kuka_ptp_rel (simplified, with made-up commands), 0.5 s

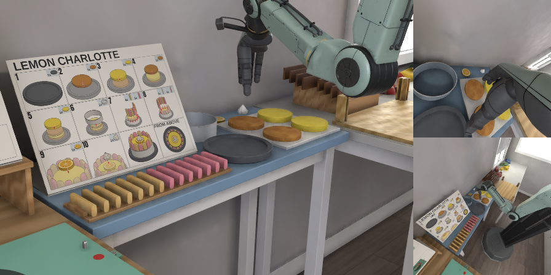R joints 56 7 108 -20 -84 31, 331 -462 157, 0 0 -100, -1 -100 0, 115, tips 19 -13 148, 27 125 149, 5 126 150, -16 126 145. Torso joints 784. Base. Camera 443 978 486, -1 -95 -32, -100 0 2

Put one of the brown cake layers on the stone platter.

PTP_REL {A1 -0.42, A2 0.22, A3 -0.46, A4 -0.35, A5 0.02, A6 0.34}
SET_base({forward -95.9, left 0.0, turn_left 0.01})
